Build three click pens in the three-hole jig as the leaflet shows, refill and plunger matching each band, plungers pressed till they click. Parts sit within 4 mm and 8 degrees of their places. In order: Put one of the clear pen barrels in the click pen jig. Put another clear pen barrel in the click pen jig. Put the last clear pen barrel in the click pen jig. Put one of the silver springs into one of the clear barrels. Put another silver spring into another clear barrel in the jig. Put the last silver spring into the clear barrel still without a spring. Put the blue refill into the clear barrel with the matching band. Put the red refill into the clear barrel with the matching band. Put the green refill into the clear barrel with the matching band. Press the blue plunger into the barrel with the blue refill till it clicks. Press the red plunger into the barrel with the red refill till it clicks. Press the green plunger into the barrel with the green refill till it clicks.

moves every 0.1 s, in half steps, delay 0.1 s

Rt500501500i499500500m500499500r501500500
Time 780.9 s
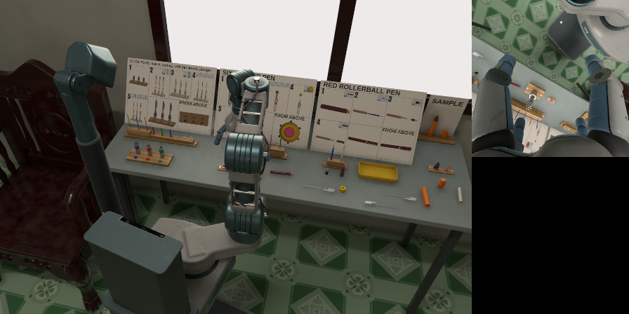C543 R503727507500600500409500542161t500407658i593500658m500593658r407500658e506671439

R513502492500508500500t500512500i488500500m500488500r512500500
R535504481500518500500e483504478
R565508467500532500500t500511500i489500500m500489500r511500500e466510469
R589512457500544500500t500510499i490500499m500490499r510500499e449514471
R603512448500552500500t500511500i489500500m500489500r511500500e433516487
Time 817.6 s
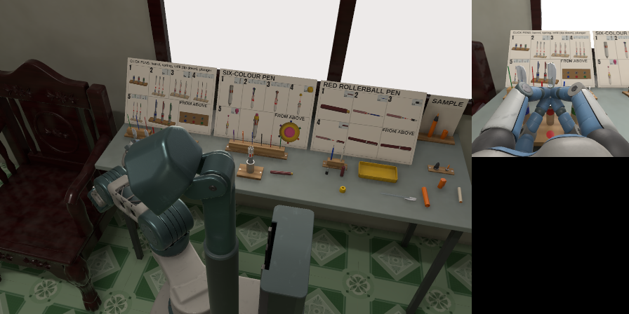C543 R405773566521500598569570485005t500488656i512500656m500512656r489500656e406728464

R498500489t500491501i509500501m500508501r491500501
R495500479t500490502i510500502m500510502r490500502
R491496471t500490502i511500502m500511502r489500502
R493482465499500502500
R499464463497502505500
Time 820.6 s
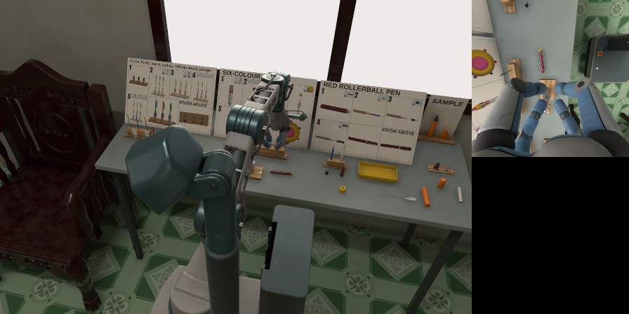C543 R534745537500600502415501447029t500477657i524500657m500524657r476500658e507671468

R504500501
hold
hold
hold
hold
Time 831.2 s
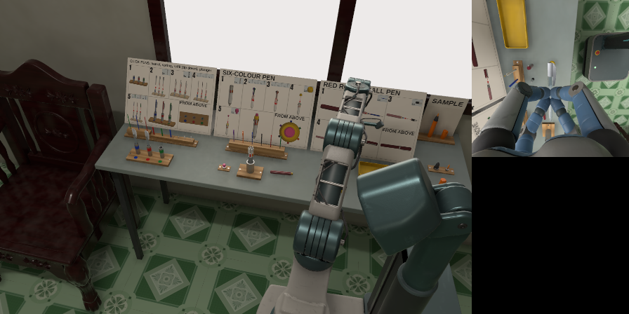C543 R591745527500600500416500446006t500488656i512500655m500512656r488500656e571674458

B567501505
B564500503
B560500502
B556500504
B551500504
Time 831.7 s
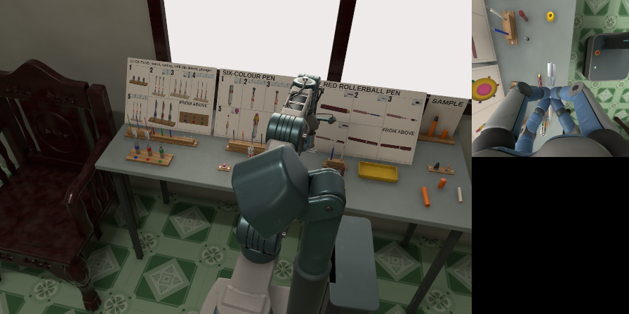C543 R553745532500600500417500444006t500488656i512500655m500512656r488500656e533674464

B544500503
B537500503
B529500502
B521500502
B513500501
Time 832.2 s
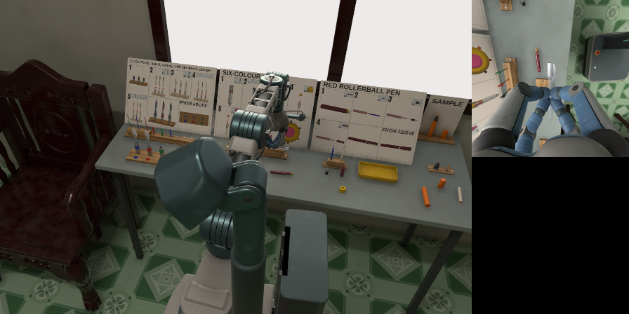C543 R531745535500600500418500443006t500488656i512500655m500512656r488500656e509674467

hold
hold
hold
hold
R496500499
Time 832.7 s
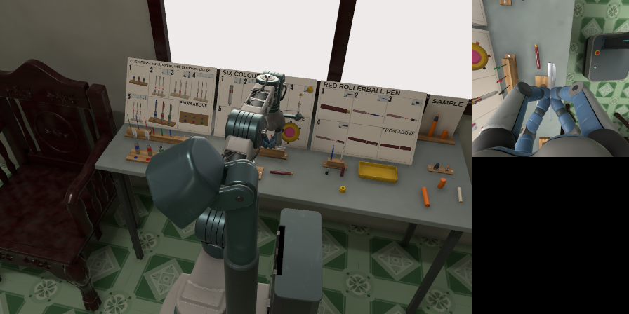C543 R528745536500600500418500443006t500488656i512500655m500512656r488500656e506674467

R477498501508492499500
R450496501518482495500
R418494501529472491500
R397494501536464487500
R385494500539460483500
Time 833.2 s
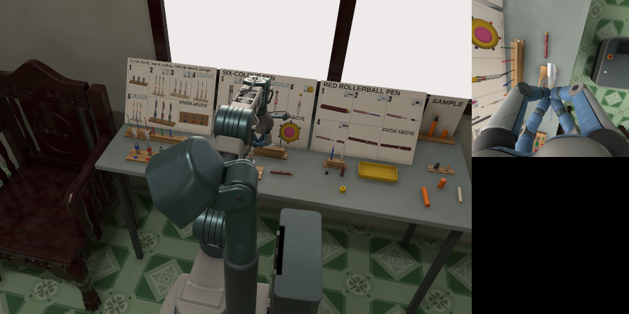C543 R515745537504599516428514432006t500488656i512500655m500512656r488500656e499665460

R382494500539458479500
R381494502537460475500
R381496502538462470500
R380498503539464469500
R380498503537466468500
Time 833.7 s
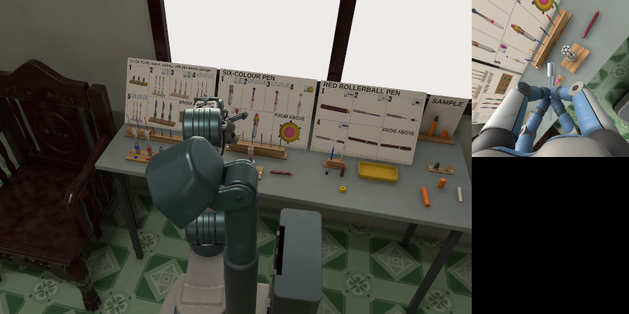C543 R484743538511584553464553423006t500488656i512500655m500512656r488500656e480654442

R382496505535468464500
R382498505536470459500
R381500506537472458500
R381500506536476457500
R384504511535480454500
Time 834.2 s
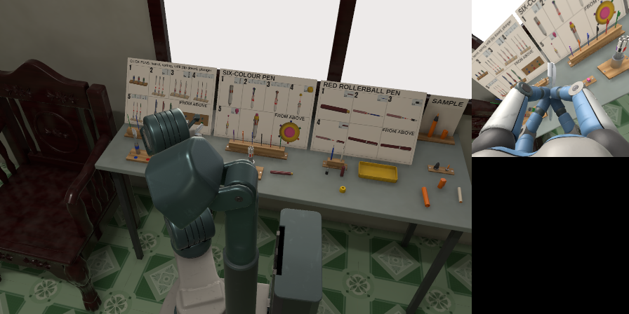C543 R452742540517556581509581442006t500488656i512500655m500512656r488500656e458655440

R387510518536482452500
R393522527537486451500
R401534536537488451500
R414544542533492453500
R432550545530496458500
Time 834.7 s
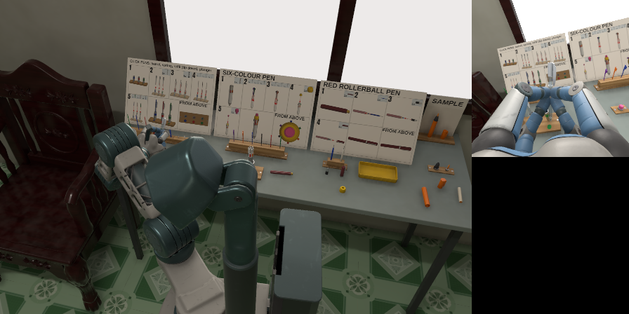C543 R423745548519518596553580474006t500488656i512500655m500512656r488500656e421676451

R457542536522498469500
R480530525515500482500
R495516514
hold
R504502501500500500500
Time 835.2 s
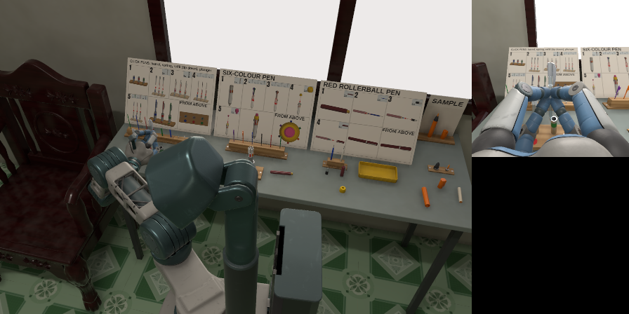C543 R414753555520500598569571486006t500488656i512500655m500512656r488500656e409702457

hold
R503502502
R505504511
R509510519
R515518528500502500500
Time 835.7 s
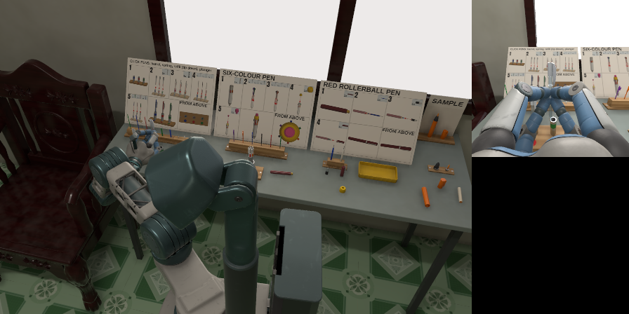C543 R415753555520500598569571486006t500488656i512500655m500512656r488500656e410703458

R515526530
R513534526
R510542517
R504546508
R500548503
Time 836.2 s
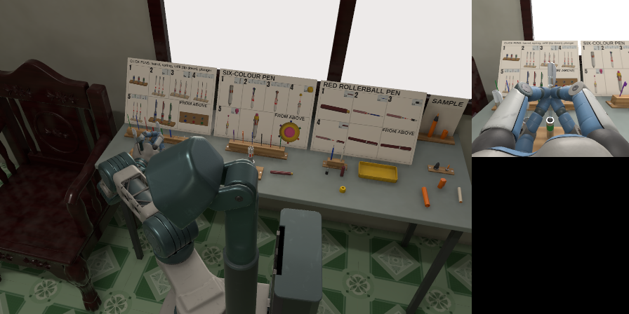C543 R418762562521500598569571485006t500488656i512500655m500512656r488500656e413712462

R499546502
R502542501
R500530500
R500518500
R502508501
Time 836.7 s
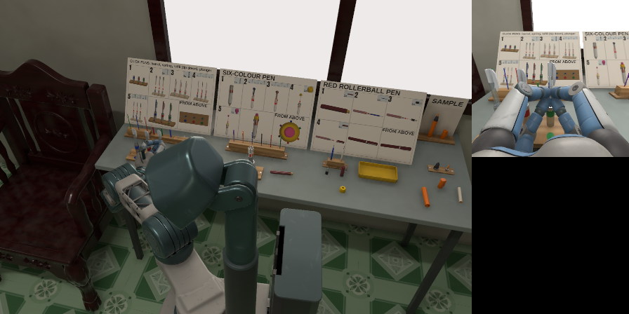C543 R418773563521500598569571485006t500488656i512500655m500512656r488500656e413723462

hold
hold
R500500500m500483489
R500500497t500506496i489500493m500489493r512500493
R499500494t500498500i500500499m500500499r500500499
R498500489t500491502i508500502m500508502r492500502
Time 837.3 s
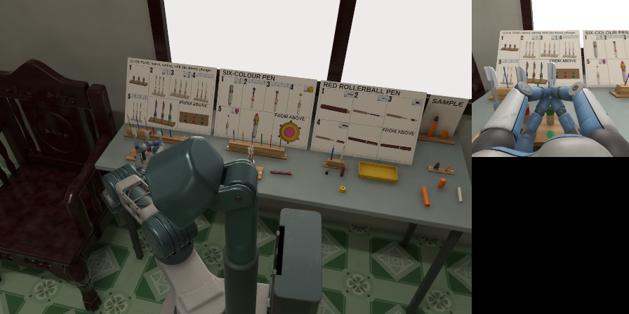C543 R418773563521500598569571485006t500488656i512500655m500512656r488500656e413724462

R497500480t500490502i510500503m500510502r490500502
R493496475t500494502i507500503m500507502r492500502
R490482469499500502500r497500501
R487462464498500506500t500501500
R478430462492502519500i499500500m500499500r501500500
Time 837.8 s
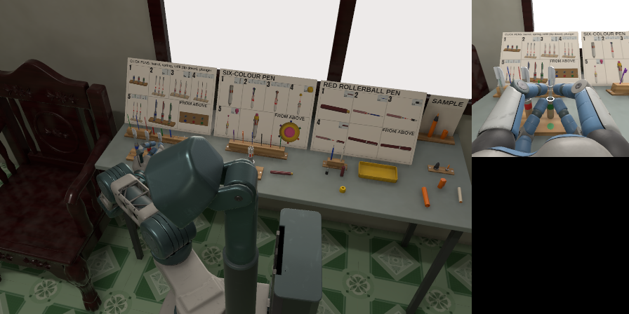C543 R417771556521501598568572485022t500480658i520500658m500520657r480500658e410721460

R469408461485504536500
R463406459479506547500
R464420457478508553500
R463442452475512553500
R462460443475516553500
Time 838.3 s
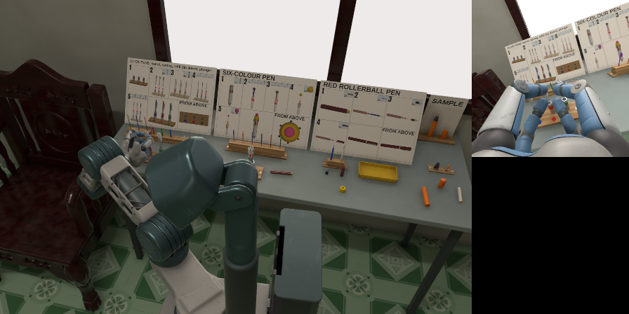C543 R408750545520524595537588470021t500480657i520500658m500519657r480500658e409686450

R458474438475518553500e530428448
R457482436473520552500
R462488436471524551500
R458492434473528549500
R458496431472530546500
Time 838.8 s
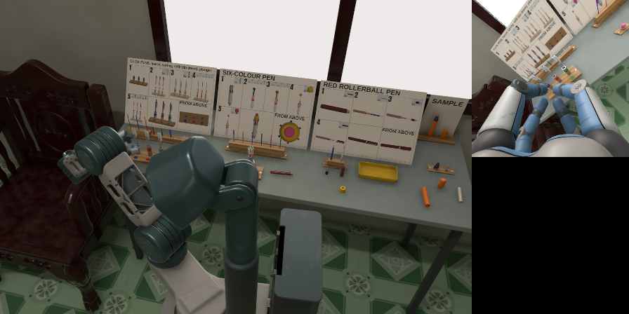C543 R398745528518554582486584448021t500480657i520500658m500519657r480500658e417667436

R460496432472532546500
R460496432472534544500
R460496432471536541500
R460496432471538538500
R460498432470540535500
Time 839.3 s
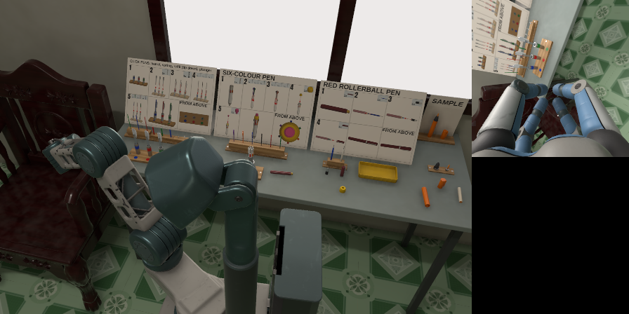C543 R387745509513578561440555442021t500480657i520500658m500519657r480500658e420661427

R460498432470542532500
R458498434468544531500
R458496434468546529500
R461496433467546526500
R460498432468546521500
